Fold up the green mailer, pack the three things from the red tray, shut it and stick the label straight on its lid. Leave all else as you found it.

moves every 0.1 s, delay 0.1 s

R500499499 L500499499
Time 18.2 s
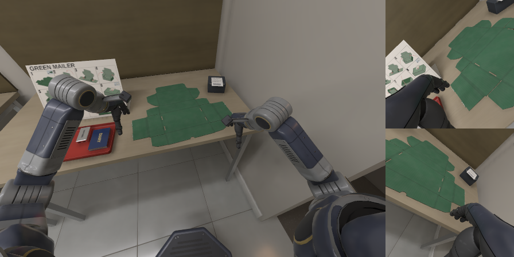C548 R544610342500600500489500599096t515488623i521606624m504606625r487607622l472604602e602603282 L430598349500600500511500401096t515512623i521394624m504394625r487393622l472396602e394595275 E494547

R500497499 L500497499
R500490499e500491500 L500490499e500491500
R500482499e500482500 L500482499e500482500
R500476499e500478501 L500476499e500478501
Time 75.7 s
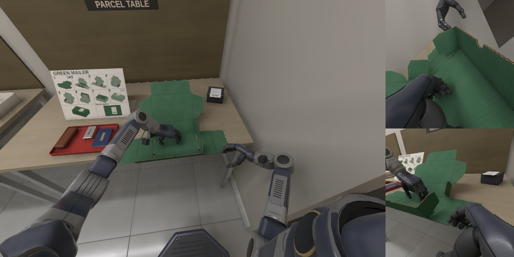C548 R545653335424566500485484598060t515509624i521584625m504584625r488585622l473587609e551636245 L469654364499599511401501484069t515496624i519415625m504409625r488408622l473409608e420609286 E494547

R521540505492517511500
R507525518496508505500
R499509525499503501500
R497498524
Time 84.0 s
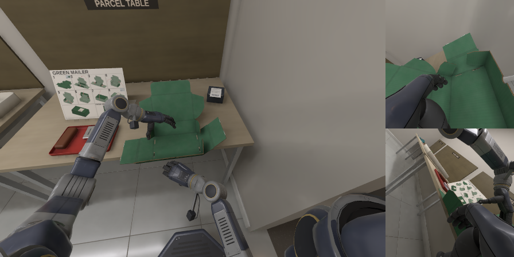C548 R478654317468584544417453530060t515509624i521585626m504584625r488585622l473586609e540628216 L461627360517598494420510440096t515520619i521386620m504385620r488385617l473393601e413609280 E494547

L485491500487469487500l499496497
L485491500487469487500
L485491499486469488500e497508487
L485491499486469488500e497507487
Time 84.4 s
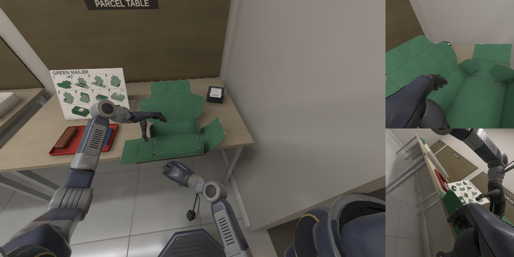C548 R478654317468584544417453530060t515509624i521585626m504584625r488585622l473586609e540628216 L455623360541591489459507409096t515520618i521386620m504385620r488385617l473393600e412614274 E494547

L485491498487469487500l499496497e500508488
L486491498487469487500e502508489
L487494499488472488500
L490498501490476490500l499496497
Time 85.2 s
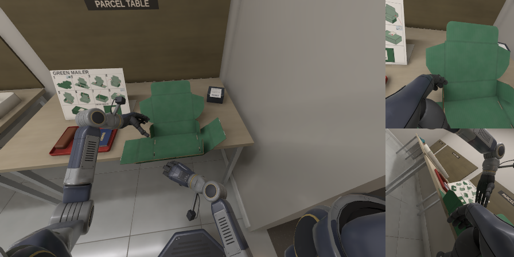C548 R478654317468584544417453530060t515509624i521585626m504584625r488585622l473586609e540628216 L447622363569573504527479406096t515520618i521386620m504385620r488385617l472389598e415619268 E494547

L504513506
hold
hold
hold
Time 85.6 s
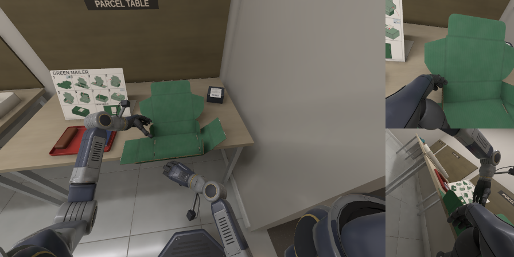C548 R478654317468584544417453530060t515509624i521585626m504584625r488585622l473586609e540628216 L448627366569572504528479406096t515520618i521386620m504385620r488385617l472389598e416620268 E494547

hold
L507503500500499501500
L512507501
L513509500500499501500
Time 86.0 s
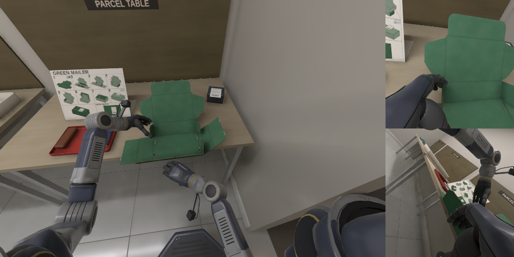C548 R478654317468584544417453530060t515509624i521585626m504584625r488585622l473586609e540628216 L450628366568573505528479406096t515520618i521386620m504385620r488385617l472389598e417620268 E494547

L510510497
L508508493500501501500
L507506489
L505505485499502500500
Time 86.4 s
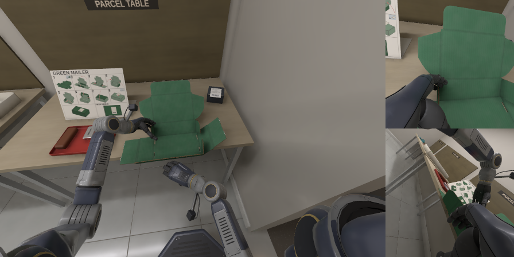C548 R478654317468584545417453530060t515509624i521585626m504584625r488585622l473586609e540628216 L453631365567574505529480406096t515520618i521386620m506384620r487383616l472389598e419623266 E494547

L503505483498503500500r501502501
L503506483498503500500m497501501r501503501
L503508484498503499500m496501501
L502509485498503499500i500499500r501504502e500505489
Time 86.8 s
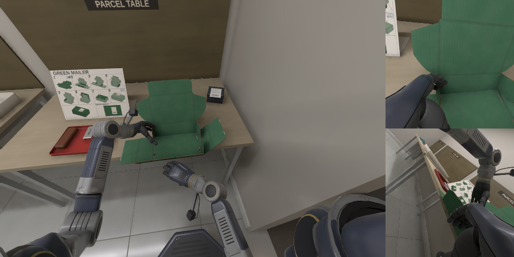C548 R478654317468584545417453530060t515509624i521585626m504584625r488585622l473586609e540628216 L454633358567574503526481405096t515521618i521386620m507385621r487383616l472389598e421626261 E494547

L502509485498503499500m495500500
L501510486498503499500r502504502
L501509488m494498499r502505502
L502507492
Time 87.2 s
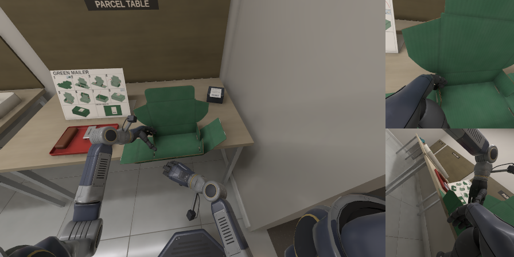C548 R478654317468584545417453530060t515509624i521585626m504584625r488585622l473586609e540629217 L454635353567574501522481404096t515520618i521385620m507388621r486383616l472389598e422628256 E494547

Lm493497499
L501505498497501499500m492498499r503506502
hold
L501504498m491498500r503507503
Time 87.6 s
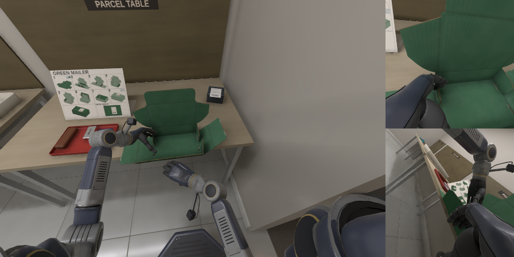C548 R478654317468584545417453530060t515509624i521585626m504584625r488585622l473586609e540628216 L455636352567574501521482404096t515520618i521385620m507386620r486383616l472389597e422628256 E494547

R500499501 Lm491498500r504507503
R501495507 Lm490498499r504508503
R501491514 Lm490498499
R501491515 Lm489498499r505509503
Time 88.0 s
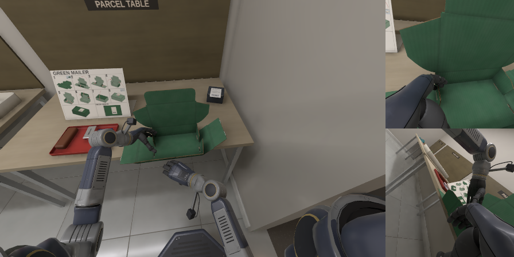C548 R478653319468584545417453530060t515509624i521585626m504584625r488585622l473586609e541630221 L455635352567574501521482404096t515521618i521385620m506386621r486383616l472389597e422628256 E494547

R499492513 Lm489498499
R499493510 Lm488497499
R499494508l499501500 Lt500502499i500498498m488495497r506507502l500497498
R499496507 L501506497499500499500r507507502
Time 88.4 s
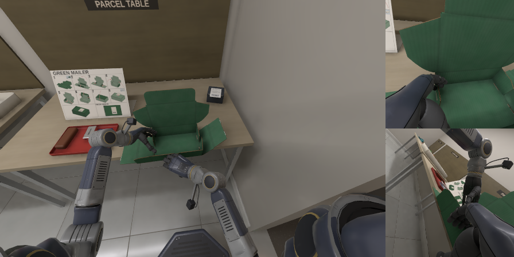C548 R478650325468584544417453530060t515509624i521585626m504584625r488585622l474586609e545633228 L455635352567575501521482404096t515521618i521385619m506386621r485383616l472389597e422628256 E494547

R499497507 L501508497501500500500m487495496r507507502
R500498504l498502499 L501510496506500501500m487495497r508508502
L502512496510500502500m487495497
L503513495513500503500m487495497
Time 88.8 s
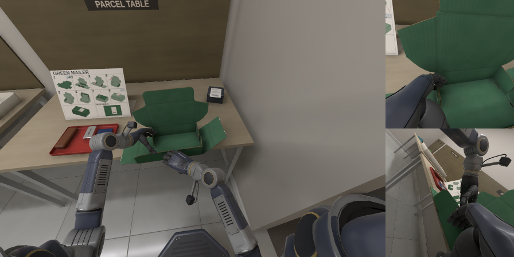C548 R478649327468584544417453530060t515509624i521585626m504584625r488585622l473586609e547634231 L455637351565576509522493403096t516522618i521383618m505384619r485383615l472386595e427631249 E494547

L503512495513500503500m486496497r509508502
L502509496508500502500m486497498r510508502
hold
L501502499r511508503
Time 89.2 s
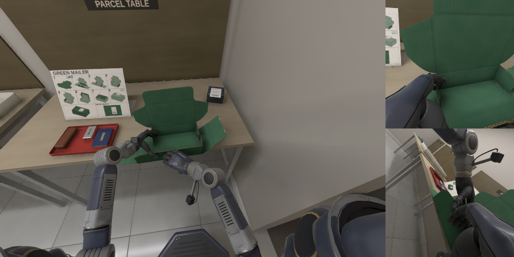C548 R478649327468584545417453530060t515509624i521585626m504584625r488585622l473587609e547634230 L455641351560577522522510403096t516523617i521383618m505380618r484382614l472386595e434634242 E494547

Rl499500500 Lm487500500
Lm487501500r512508503
Rl499500501 Lr513508503
R500499499 Lt499500500
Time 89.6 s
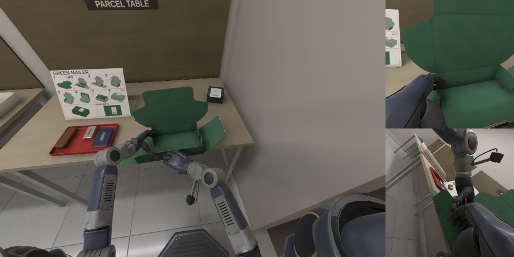C548 R478649327468584545417453530060t515509624i521585626m504584625r488585622l472587609e547634230 L455641351560577522522510403096t516523617i521383618m505381619r485383615l472386595e434634242 E494547

Lm486502499r514508503
Rl499501500
Rl499502499 Lm486502499
Rl499503499 Lm486502499r515508502
Rl499502499
R504499494499500501500l500501500 Lm486503500r516508501
R510498483498501502500
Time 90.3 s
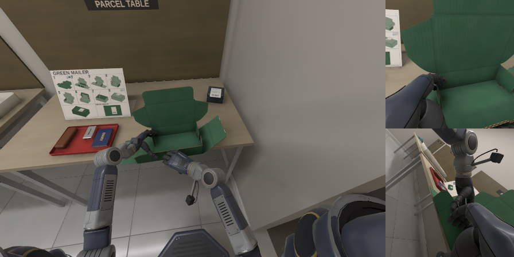C548 R478649327468584544417453530060t515509624i521585626m504584625r488585622l472588609e546633229 L455641351560577522522510403096t515523617i521383618m505382619r485383616l472386595e434634242 E494547

R521497482494505505500l501499500 Lr517507501
R537495492487509510500e479490480 Lm485503499r517507501
R549494502483511514500l500499500e483495495 Lr518507501
R553493506482512515500e488499505 Lt501499500
